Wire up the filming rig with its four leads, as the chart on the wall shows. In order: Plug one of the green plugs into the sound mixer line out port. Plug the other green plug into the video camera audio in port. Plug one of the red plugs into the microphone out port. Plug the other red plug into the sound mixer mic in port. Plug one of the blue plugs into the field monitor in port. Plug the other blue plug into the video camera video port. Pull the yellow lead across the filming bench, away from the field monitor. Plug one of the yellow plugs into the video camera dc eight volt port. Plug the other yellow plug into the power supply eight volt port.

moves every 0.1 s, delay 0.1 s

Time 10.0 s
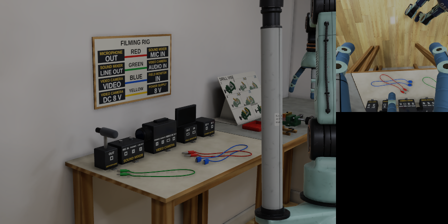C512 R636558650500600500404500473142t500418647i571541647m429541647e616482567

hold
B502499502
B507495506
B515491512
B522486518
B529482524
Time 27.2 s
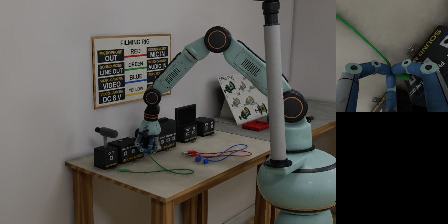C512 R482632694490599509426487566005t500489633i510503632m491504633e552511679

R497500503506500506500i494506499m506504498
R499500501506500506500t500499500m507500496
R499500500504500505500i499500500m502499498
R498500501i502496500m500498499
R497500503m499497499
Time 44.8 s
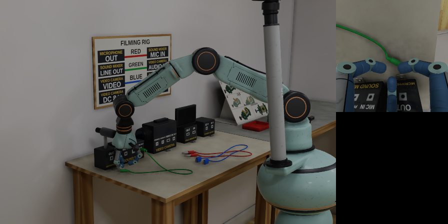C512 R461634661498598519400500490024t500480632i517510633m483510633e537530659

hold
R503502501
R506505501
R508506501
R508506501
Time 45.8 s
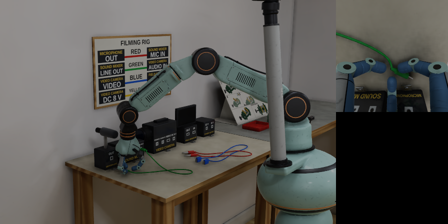C512 R464641661499598519401501490024t500480632i517510633m483510633e537530659

R500503500
hold
Rt500505500i496498501m504498500
Ri492496501
Rt500505500i497498501m504497500
Rt500504500i497498501m504497500
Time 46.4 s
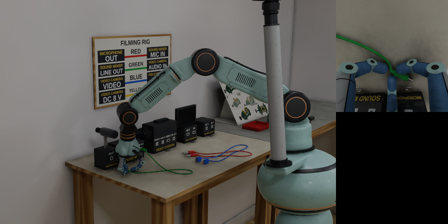C512 R464641661498598519401500490016t500484632i513508632m485509633e537531659

Rt500504500i501500501m500500499
Rt500500499i500500501m502500499
Rt500503498i496497498m506497497
Rt500506496i491495495m511494494
Rt500509494i487493491m514492490
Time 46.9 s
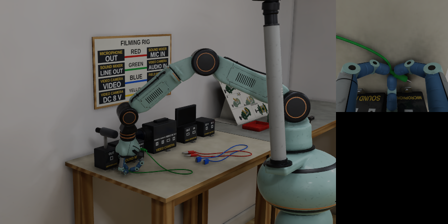C512 R464641661498598519401500490011t500487632i511506632m487507632e537531659

Ri487493491m514493490
Rt500507496i488494491m513494491
R500498500t500503499i492496495m508499496
R500495500
R500491500i492496495
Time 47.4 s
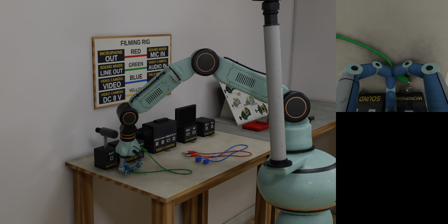C512 R464642661498598519401500490002t500492629i509504630m491502630e537531659

R500488500i492496496m507499497
R500485500t500502499i493496496
R500484500m506499497
R500490500t500501500i495498498m504501498
hold
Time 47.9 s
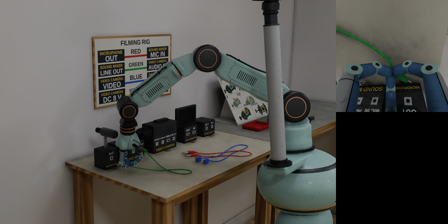C512 R464635661498598519401500490002t500491631i509504632m491502631e539527659

hold
Ri496498498m503501499
R501499501t500500501i497499498
R504495504499501501500
R508489509499503501500i497499499m502501499
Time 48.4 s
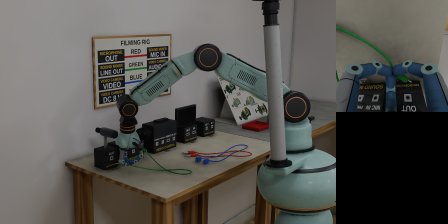C512 R464634661499598519401500490003t500491631i509505632m491503632e539527659

R518481519498506502500m502501500
R527477528497510503500i498499499
R533480535496513504500
R534488536496514505500t500499500i498499499
R534495537497515505500
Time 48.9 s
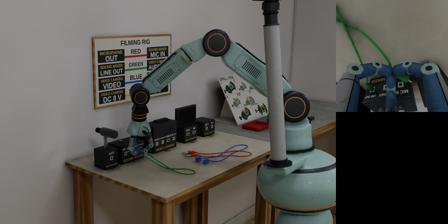C512 R473625671496599515400496502003t500491632i509505633m490503633e549512667

R535500537498516505500m502501499
R535502537498516506500i500500499m501502500
R535502537498515506500m501503500
R522502523499509503500
R507501507
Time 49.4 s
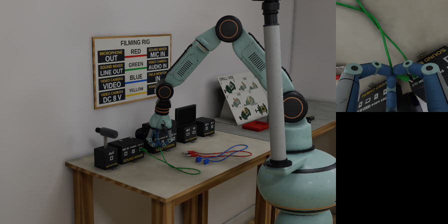C512 R494624694488599512407484534005t500490632i510505633m491504633e563501678

R499500500501500500500
Rm501501499
Ri498499499
hold
R500500500
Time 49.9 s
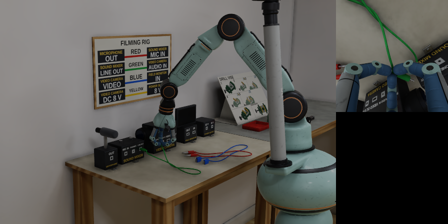C512 R496624696487598513408483536005t500490632i510506633m491506633e564500678

Ri498499499
R501500501
R505499505499502500500m502500500
R511498511499504499500i498499499
R520497521497509499500m502500499
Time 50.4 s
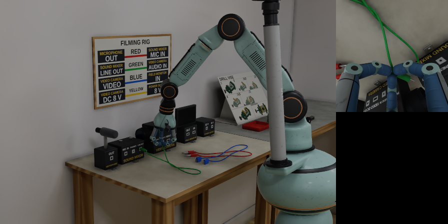C512 R497624696487598512409484537005t500490632i510505633m490506633e565500679

R529498530495514498500i497499499m502500499
R531503534495516498500
R526509534495515498500i497499498
R513515528497510498500
R501519521498506499500
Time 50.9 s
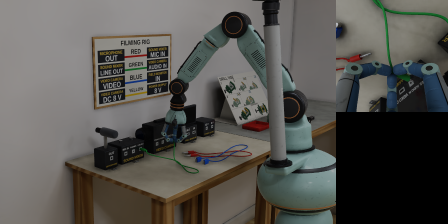C512 R511625712493600506420490559005t500490632i509505633m491505633e570498687

R495516512i497499498m503500499
R496509506m503500499
R498504502m503500498
hold
hold
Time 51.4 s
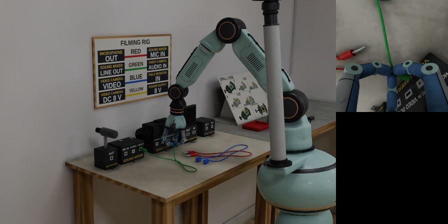C512 R510632718494600505423492563005t500490632i509505633m491505633e566503692

R500500500
R499500501i496499497
R498500502
R497500503m504500498
R496499503
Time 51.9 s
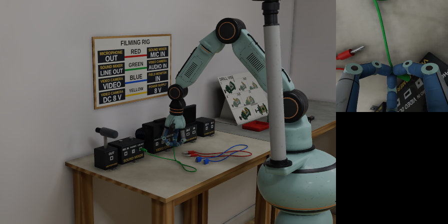C512 R509632719494600505423492563004t500490632i509505633m491505633e566503692

R496499503
R496500502
R497500502
R498500502
R498500502
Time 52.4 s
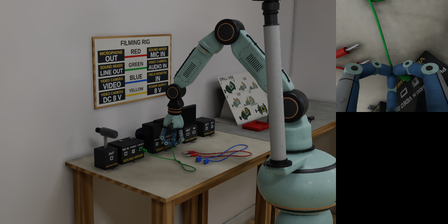C512 R507632720494600505423492563004t500490632i509505633m491505633e565504692

R497500502
R497500502i496500498m504501498
R498500503
R497500503
R496499503m505501498
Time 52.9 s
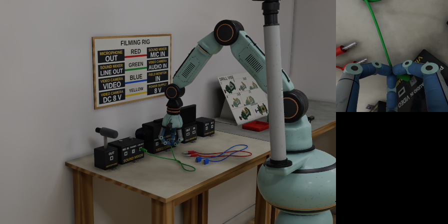C512 R506632721494600505423492563004t500490632i509504632m491504632e564505693

R496499503m505502498
hold
Ri496503498
Rt500500501m505504499
Ri495504499
Ri495505499m505505499
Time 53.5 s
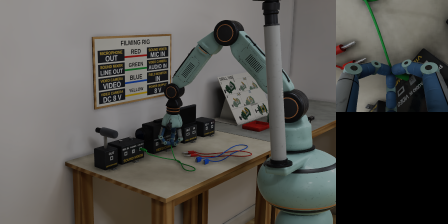C512 R506631721494600505423492563004t500489633i509503632m491503632e564506693

Rt500501500
Rm505506499
R499500500i495506499
R502500498
R504500497i495505498
R506500495m505504498
